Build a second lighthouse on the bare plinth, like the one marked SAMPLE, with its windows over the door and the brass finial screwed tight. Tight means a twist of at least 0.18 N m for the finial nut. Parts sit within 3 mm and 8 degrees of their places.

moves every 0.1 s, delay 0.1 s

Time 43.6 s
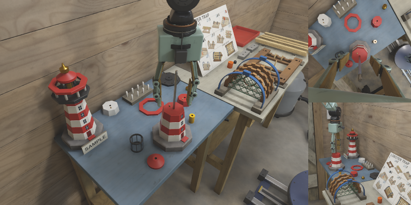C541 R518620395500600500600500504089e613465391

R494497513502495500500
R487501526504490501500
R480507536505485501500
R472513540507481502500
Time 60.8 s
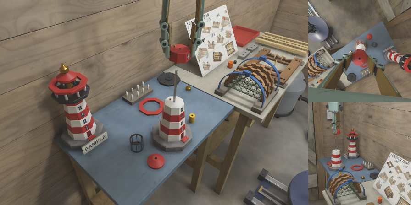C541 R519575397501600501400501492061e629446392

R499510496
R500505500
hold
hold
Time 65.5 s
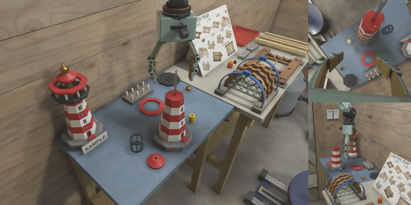C541 R519621431501600499401501487132e613467411

R501521553501497501500
R501522552501497501500
R501522552502497501500
R501523552502497501500
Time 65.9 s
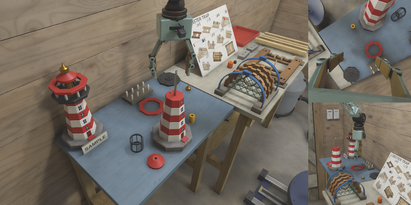C541 R520630453501600498402501482132e611475424

R501522553502497501500
R501523553501497501500
R500522551501496501500
R500522549501497501500
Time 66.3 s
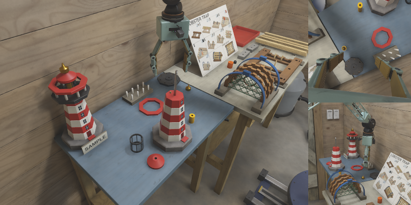C541 R521639474501600499402501478132e609485438

R501522545502497501500
R501522538502498501500
R500521529502498501500
R499519517
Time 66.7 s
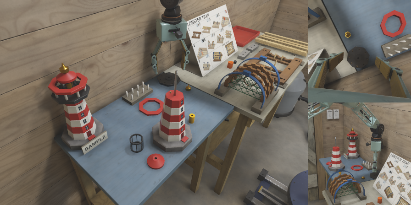C541 R521648492501600499403501474132e609496449

R500516508
R500509502
R500504500501500501500
hold
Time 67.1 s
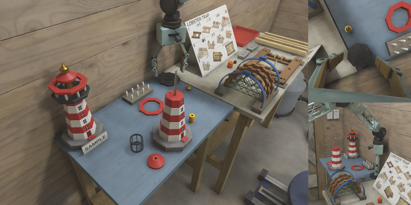C541 R521654495501600500404500473132e608502452

hold
R500504500
R500510500
R500518500
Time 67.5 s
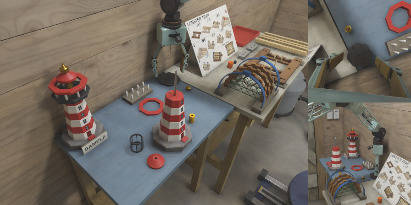C541 R521655495500600500404500473132e608501452

R499521500
R500518500
R500513500
R500506500
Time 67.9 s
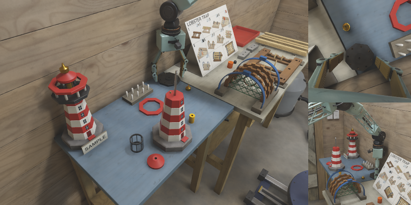C541 R521662495501600500404500473132e606507453

hold
hold
hold
hold
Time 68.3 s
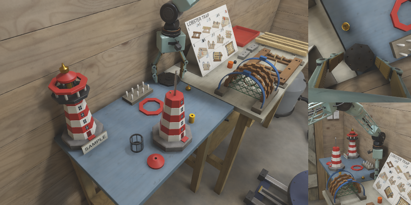C541 R521663495500600500404500473132e606507453

R500500500500500500460
R500500500500500500460
R500500500500500500460
R500500500500500500468
hold
